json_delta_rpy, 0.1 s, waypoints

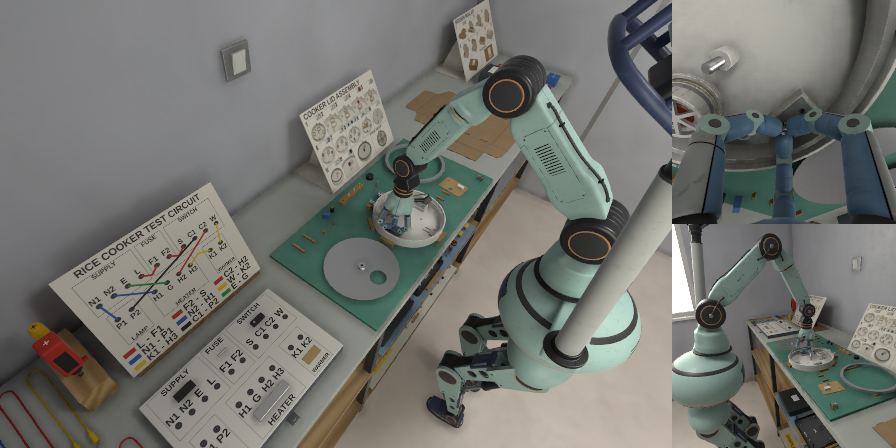R 442 39 32, 0 9 -100, -31 95 9, 6, tips 0 -11 132, 10 5 132, -9 5 133. Base. Camera 99 831 967, 39 -54 -74, -79 -62 4

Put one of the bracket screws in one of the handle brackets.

{"arm": {"position": {"x": 0.0, "y": 0.0, "z": 0.8}, "thumb": {"thumb_x": 0.0, "thumb_y": -1.0, "thumb_z": 0.5}, "index": {"index_x": 0.5, "index_y": 0.5, "index_z": 0.0}, "middle": {"middle_x": -0.5, "middle_y": 0.5, "middle_z": 0.0}}, "base": {"forward": -0.4, "left": -0.4, "turn_left": 0.0}}
